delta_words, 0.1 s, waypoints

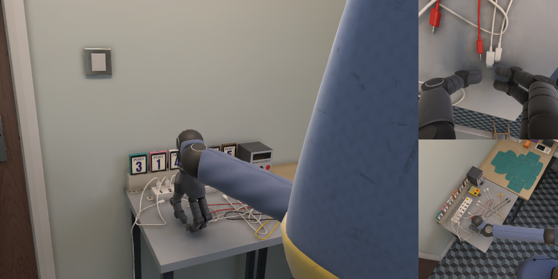R -42 588 949, 0 100 0, 65 0 -76, 21, tips 0 -23 159, 15 21 160, -15 21 160. Base. Camera 602, 1 31 95, 100 -4 0

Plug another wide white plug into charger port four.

R right 2 down 10 away 2 tipaway 0 close 1t500500501i500500500m500500500 B500500500
